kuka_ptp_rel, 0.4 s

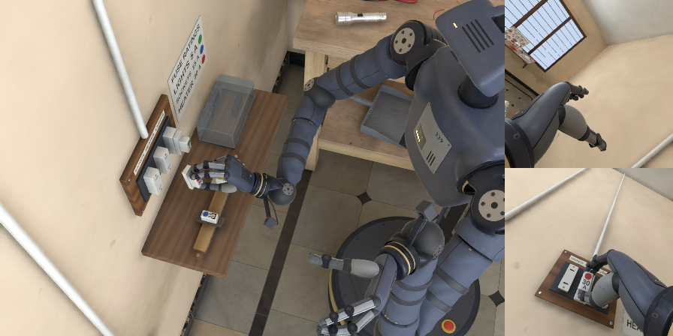R joints 37 22 -68 88 -79 -79 105, 645 -126 205, 96 -26 -13, 11 -8 99, 37, tips 15 20 124, 24 72 125, 6 72 125, -10 42 56, -22 42 51. L joints 50 24 5 139 -7 -90 95, 496 352 594, 98 -18 13, -15 -97 -21, 96, tips 15 12 123, 21 -106 124, 4 -106 125, -13 -107 122, -28 -104 102. Torso joints 771. Base. Camera 636 643 1480, -9 -51 -85, -97 23 -4

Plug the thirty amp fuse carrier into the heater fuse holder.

R: PTP_REL {A1 1.94, A2 1.95, A3 -0.31, A4 -4.18, A5 -4.76, A6 0.40, A7 4.31}
R: GRIP(22.4)
